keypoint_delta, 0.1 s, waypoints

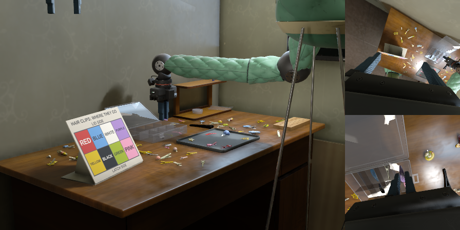R -37 392 1848, 0 100 0, 65 0 76, 14. L -327 -21 1470, 0 100 0, 46 0 89, 110. Base. Camera 450, 0 20 98, 100 0 0

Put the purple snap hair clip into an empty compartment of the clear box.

R500501500502500503496500496 L500500500500500500500501500 B500500500
